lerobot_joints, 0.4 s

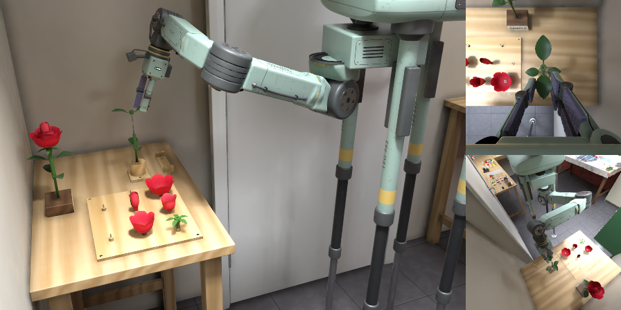R joints -30 109 78 104 90 95 -86, 734 -184 220, 37 7 -93, 18 -98 0, 28. Torso joints 618. Base. Camera 696 1138 635, -16 -90 -41, -98 18 -1
{"j1.pos": -30.1, "j2.pos": 109.5, "j3.pos": 77.9, "j4.pos": 104.3, "j5.pos": 90.0, "j6.pos": 95.2, "j7.pos": -85.5, "grip.pos": 23, "t1.pos": 618.2, "forward.pos": 0.0, "left.pos": 0.0, "turn_left.pos": 0.0}

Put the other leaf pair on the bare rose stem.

{"j1.pos": -30.4, "j2.pos": 106.5, "j3.pos": 81.9, "j4.pos": 107.5, "j5.pos": 93.7, "j6.pos": 92.1, "j7.pos": -88.1, "grip.pos": 21, "t1.pos": 618.2, "forward.pos": -0.1, "left.pos": 0.0, "turn_left.pos": 0.0}
